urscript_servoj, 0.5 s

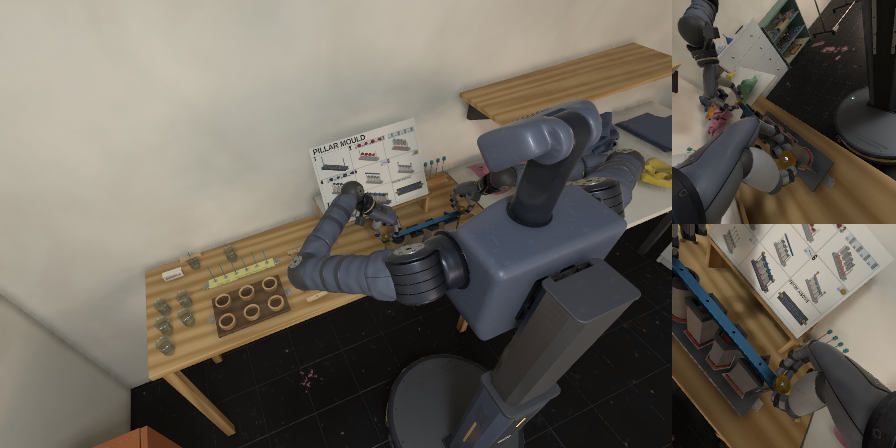R joints 54 66 -80 127 34 -57 56, 448 -212 152, 0 -1 -100, 95 31 -1, 22, tips 15 28 124, 24 64 125, 6 66 125, -10 40 65, -21 39 59. L joints 51 37 -62 96 93 -78 -64, 448 91 154, 0 0 -100, 38 93 0, 21, tips 15 -29 124, 23 -64 125, 6 -65 125, -10 -40 64, -21 -39 58. Torso joints 793. Base. Camera -285 487 1097, 66 -20 -72, -37 -93 -8
servoj([0.9455, 1.1501, -1.3962, 2.2201, 0.6018, -0.9881, 0.9692]) # right
rq_move(196) # right
set_thumb([0.015, 0.028, 0.124]) # right
set_index([0.024, 0.064, 0.125]) # right
set_middle([0.006, 0.066, 0.125]) # right
set_ring([-0.010, 0.040, 0.065]) # right
set_little([-0.021, 0.039, 0.059]) # right
servoj([0.8954, 0.6451, -1.0770, 1.6837, 1.6249, -1.3591, -1.1120]) # left
rq_move(200) # left
set_thumb([0.015, -0.029, 0.124]) # left
set_index([0.023, -0.064, 0.125]) # left
set_middle([0.006, -0.065, 0.125]) # left
set_ring([-0.010, -0.040, 0.064]) # left
set_little([-0.021, -0.039, 0.058]) # left
set_torso([0.793])
set_base([0.000, 0.000, 0.0000])

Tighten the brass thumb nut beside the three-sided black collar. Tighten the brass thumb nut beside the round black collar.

servoj([0.9059, 1.0178, -1.3700, 2.2601, 0.4306, -1.3951, 1.4506]) # right
rq_move(241) # right
set_thumb([0.019, 0.053, 0.115]) # right
set_index([0.023, 0.054, 0.121]) # right
set_middle([0.005, 0.053, 0.120]) # right
set_ring([-0.010, 0.040, 0.059]) # right
set_little([-0.021, 0.040, 0.054]) # right
servoj([0.9868, 0.5180, -1.1353, 1.5131, 1.7051, -1.6193, -1.5079]) # left
rq_move(245) # left
set_thumb([0.016, -0.056, 0.114]) # left
set_index([0.021, -0.050, 0.120]) # left
set_middle([0.006, -0.053, 0.119]) # left
set_ring([-0.010, -0.040, 0.059]) # left
set_little([-0.021, -0.040, 0.054]) # left
set_torso([0.792])
set_base([0.000, 0.000, -0.0001])
